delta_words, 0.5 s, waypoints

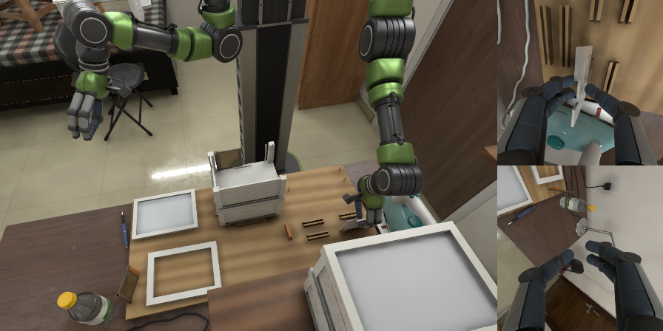R -388 455 437, -20 60 -77, 13 -77 -63, 17, tips 0 -18 145, 12 16 146, -12 16 147. L 334 752 356, 5 97 -24, -19 24 95, 13, tips 0 16 145, 12 -14 146, -12 -14 146. Base. Camera 842, -1 80 60, 100 1 0

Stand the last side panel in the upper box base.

R right 0 ccw 1t500500500i500500500m500500500 L right 0 tipaway 0 close 13t500492500i500508500m500509500 B500500500
